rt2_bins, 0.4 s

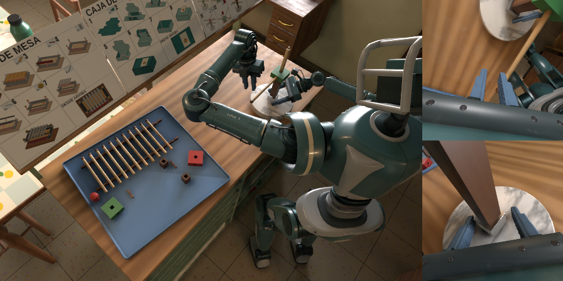R 497 119 860, 3 85 -52, 100 -4 0, 67. L 417 263 1027, -15 -20 -97, -54 -80 25, 22. Base. Camera -382 544 1916, 53 -10 -84, -11 -99 4

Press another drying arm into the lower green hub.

0 128 128 128 128 128 128 101 102 203 103 141 119 196 205 128 128 128
